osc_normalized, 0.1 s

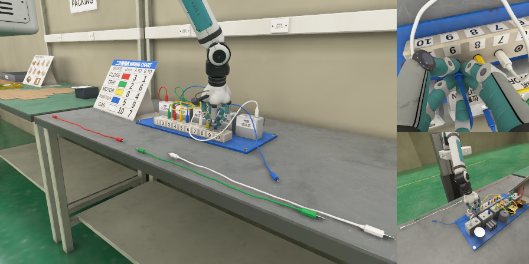R 686 -186 71, 27 18 -95, 85 41 32, 8, tips 0 -21 144, 9 -5 148, 5 6 144, -6 6 146, -13 -3 148. Camera -80 -672 302, 77 57 -29, 59 -80 2

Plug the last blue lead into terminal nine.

[-0.015, -0.009, 0.059, 0.000, 0.000, 0.000, 0.90, 0.000, -0.008, 0.007, 0.038, -0.013, 0.015, 0.020, 0.027, 0.014, -0.020, 0.032, 0.008, -0.040, -0.013, 0.015]
